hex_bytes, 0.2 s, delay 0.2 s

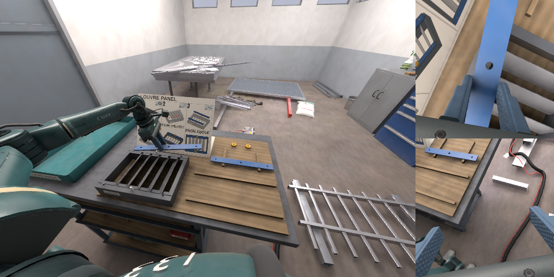R 473 250 89, -28 70 65, 93 5 36, 110. L -207 407 478, 30 95 1, 3 0 -100, 31. Base. Camera 539, 0 61 79, 100 0 0

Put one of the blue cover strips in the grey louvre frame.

8008008008008008000006908318177B17F68DDFE0800800800
